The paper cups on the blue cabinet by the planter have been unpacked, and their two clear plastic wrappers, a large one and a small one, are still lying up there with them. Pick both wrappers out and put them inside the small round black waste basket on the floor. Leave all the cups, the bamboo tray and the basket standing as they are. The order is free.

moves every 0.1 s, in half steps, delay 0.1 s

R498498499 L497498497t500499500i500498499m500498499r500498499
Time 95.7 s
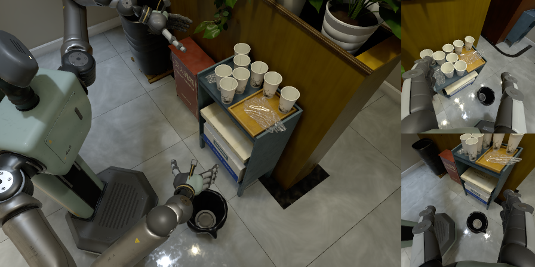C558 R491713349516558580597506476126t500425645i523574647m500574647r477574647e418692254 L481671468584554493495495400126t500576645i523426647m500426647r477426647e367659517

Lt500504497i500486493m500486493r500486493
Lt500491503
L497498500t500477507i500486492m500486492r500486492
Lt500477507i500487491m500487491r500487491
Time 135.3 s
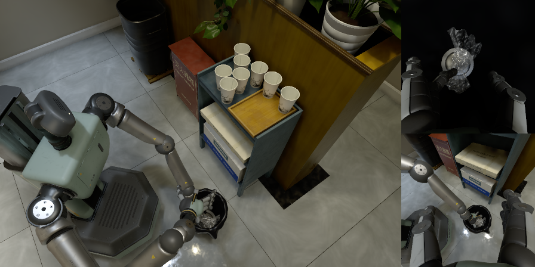C558 R491772349516558580597507476126t500425645i523574647m500574647r477574647e418750254 L498918365531593483473492404063t500551646i523409639m500469650r477411640e450791418

Lm500490499
Li500499499m500489499r500499499
Li500495497m500489499r500496497
Li500495497m500489499
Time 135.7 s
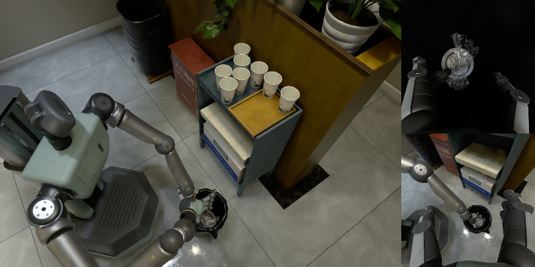C558 R491772349516558580597507476126t500425645i523574647m500574647r477574647e418750254 L498918365531593483473492404080t500555645i523414642m500457649r477414642e450791418

L500488500t500507500i500526505m500485498r500526505
L500468500t500510500i500525506m500484498r500524505
L499444502t500512500i500517504m500484499r500517503
L497426503t500512500i500498499m500486499r500498499
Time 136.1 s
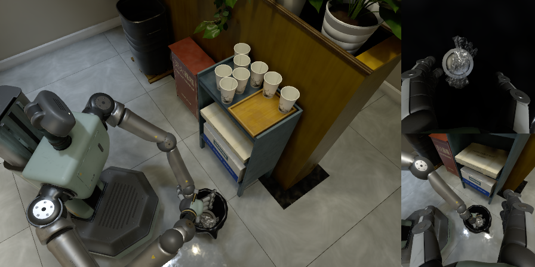C558 R491772349515558580597507476126t500425645i523574647m500574647r477574647e418750254 L498913365532593483473492404103t500561645i523435647m500441647r477435647e452789420

L493416505t500512500i500491500m500488500r500490500
L487408510t500507500m500493500r500492500
L480408512t500505500i500496500m500496500
L477414515t500503500
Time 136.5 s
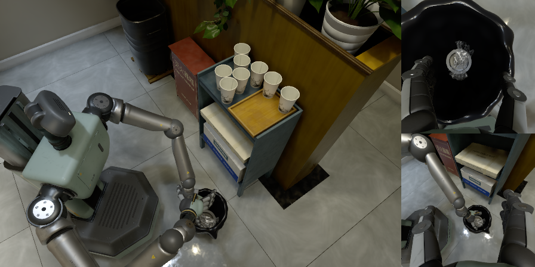C558 R491772349515558580597507476126t500425645i523574647m500574647r477574647e418750254 L496894367532593483474492404126t500573645i523426647m500427647r477426647e462776431

L473426516
L473434516
L474444515
L476452516
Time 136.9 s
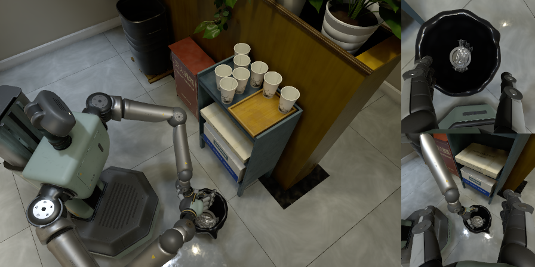C558 R491772349515558580597507476126t500425645i523574647m500574647r477574647e418750254 L490879370532593483473491404126t500576645i523426647m500426646r477426647e466766441

L478462513
L483468511
L486478507
hold
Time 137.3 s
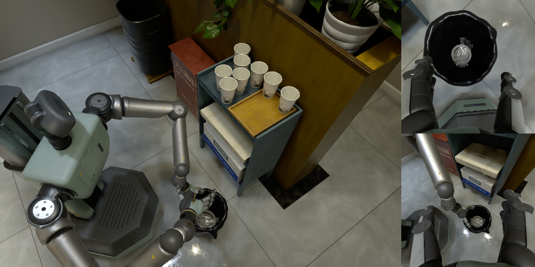C558 R491772349515558580597507476126t500425645i523574647m500574647r477574647e418750254 L486871373532593483473491404126t500576645i523426647m500426646r477426647e467761447

hold
hold
hold
hold
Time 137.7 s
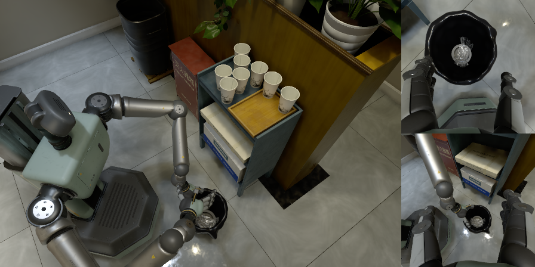C558 R491772349515558580597507476126t500425645i523574647m500574647r477574647e418750254 L485870373532593483474492404126t500576645i523426647m500426646r477426647e467760447

hold
hold
hold
hold
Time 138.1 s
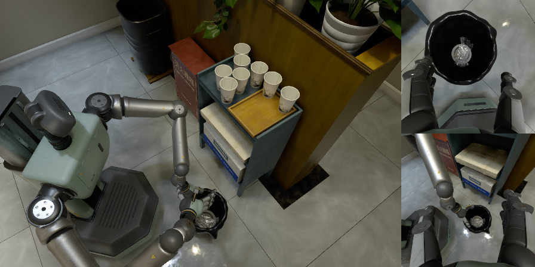C558 R491772349515558580597507476126t500425645i523574647m500574647r477574647e418750254 L485870373532593483473492404126t500576645i523426647m500426646r477426647e467760447

done
